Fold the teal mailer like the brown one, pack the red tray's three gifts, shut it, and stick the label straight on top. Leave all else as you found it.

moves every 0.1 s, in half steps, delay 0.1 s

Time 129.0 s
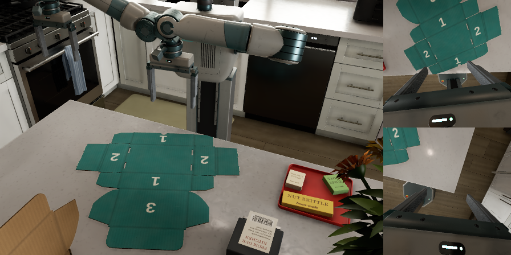C535 R375643566500600500405500530128e362586649 L485654501500600500405500530128e569598491

hold
hold
hold
hold
hold
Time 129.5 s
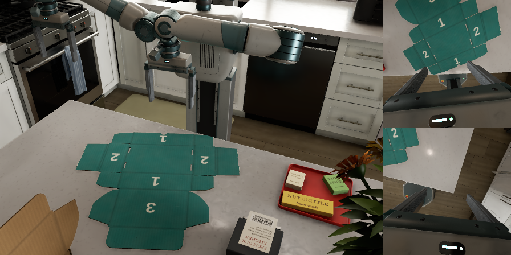C535 R374644566500600500405500530128e362586649 L484655501500600500405500530128e568598491

hold
hold
hold
E512502
E538506
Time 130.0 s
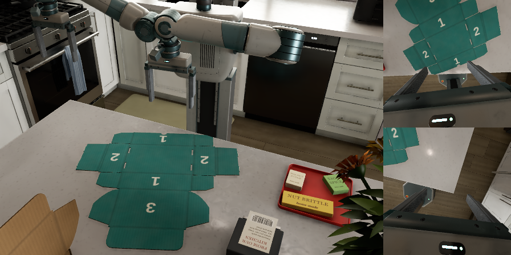C535 R374644566500600500405500530128e362586649 L484655501500600500405500530128e568598491

E572512
E598516
E608518
E596516
E566511
